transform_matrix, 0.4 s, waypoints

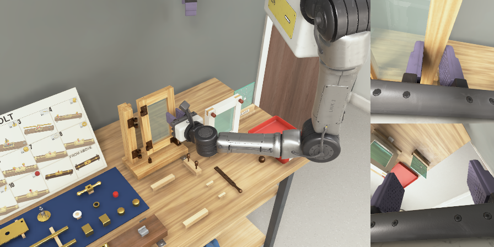R 297 -342 438, 0 0 -100, 0 -100 0, 94. L 387 -31 189, 50 -86 -8, -86 -51 1, 26. Camera 461 921 977, -9 -75 -65, -99 12 0
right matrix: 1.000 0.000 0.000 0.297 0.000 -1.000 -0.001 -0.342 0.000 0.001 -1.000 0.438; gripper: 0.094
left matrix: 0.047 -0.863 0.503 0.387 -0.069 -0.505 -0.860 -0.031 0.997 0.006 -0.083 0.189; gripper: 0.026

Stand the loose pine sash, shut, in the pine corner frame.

right matrix: 1.000 0.000 0.000 0.297 0.000 -1.000 0.000 -0.342 0.000 0.000 -1.000 0.438
left matrix: -0.002 -0.863 0.504 0.397 -0.001 -0.504 -0.863 -0.055 1.000 -0.003 0.000 0.153; gripper: 0.000
